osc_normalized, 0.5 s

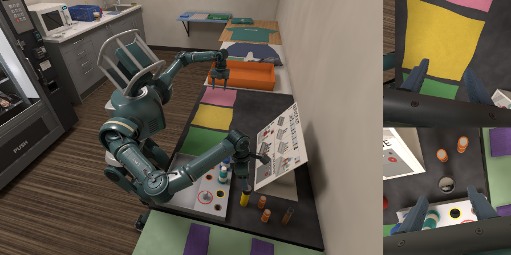R 580 -230 179, 26 1 -97, 1 -100 -1, 66. L 378 421 209, 0 -1 -100, 100 1 0, 60. Base. Camera 505 -765 863, -20 74 -64, 97 24 -2

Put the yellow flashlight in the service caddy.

[0.062, 0.002, -0.172, 0.000, 0.000, 0.000, -0.21, 0.000, 0.000, 0.000, 0.000, 0.000, 0.000, -0.09, 0.000, 0.000, 0.000]
